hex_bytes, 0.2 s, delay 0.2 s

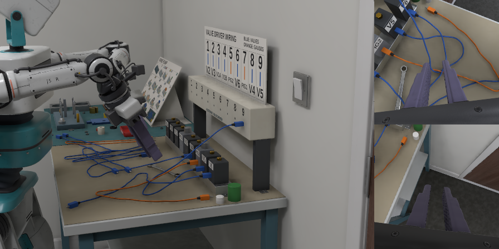R -91 405 1329, 45 86 23, 47 0 -88, 23. L -144 481 1711, 42 84 -33, -62 1 -79, 23. Base. Camera 626, 0 24 97, 100 2 0

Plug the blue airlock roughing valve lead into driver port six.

800800800800800800D2380791F7FF72D7B5977D22800800800
